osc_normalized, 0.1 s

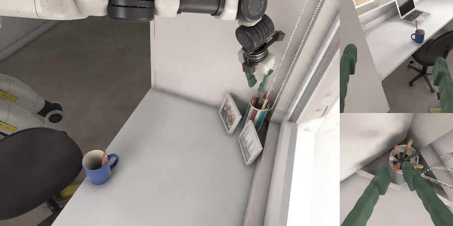R 822 -504 232, 39 9 -91, 35 -93 6, 20. L 432 118 494, 0 -93 -37, -97 8 -21, 124. Camera 270 -1022 811, 28 63 -73, 93 -38 3

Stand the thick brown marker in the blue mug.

[0.008, 0.000, -0.011, 0.002, -0.014, 0.027, 0.68, 0.000, 0.000, 0.000, 0.000, 0.000, 0.000, -1.00]
